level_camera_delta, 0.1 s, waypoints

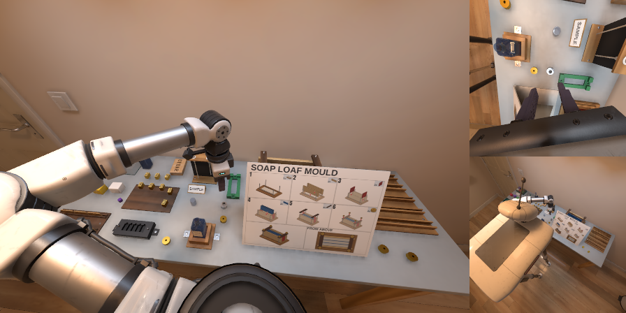R -50 449 353, 0 100 0, -27 0 96, 40. Base. Camera 1487, 0 68 73, 100 0 0

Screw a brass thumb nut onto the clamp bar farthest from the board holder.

R476504478500468500500 B500500500
